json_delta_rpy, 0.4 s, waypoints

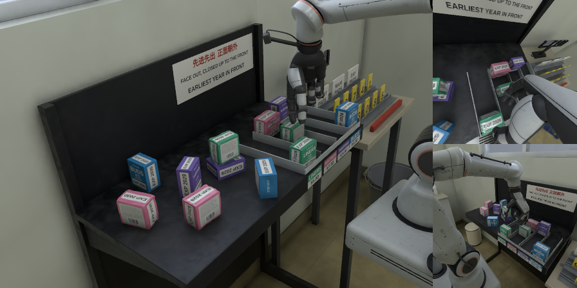R 415 86 134, -32 31 -90, 66 -61 -44, 70, tips 21 21 177, 34 112 178, 9 113 178, -14 57 93, -30 56 84. Base. Camera -262 942 651, 68 -55 -48, -66 -75 -8

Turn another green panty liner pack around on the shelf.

{"arm": {"position": {"x": 18.8, "y": -16.5, "z": -5.0}, "rotation": {"roll": -3.7, "pitch": -3.4, "yaw": -34.6}, "thumb": {"thumb_x": 0.0, "thumb_y": -0.2, "thumb_z": 0.0}, "index": {"index_x": 0.0, "index_y": 0.2, "index_z": 0.0}, "middle": {"middle_x": 0.0, "middle_y": 0.1, "middle_z": 0.0}, "ring": {"ring_x": 0.0, "ring_y": 0.0, "ring_z": -0.2}, "little": {"little_x": 0.4, "little_y": 0.0, "little_z": -0.2}}, "base": {"forward": 0.4, "left": 0.2, "turn_left": 0.0}}
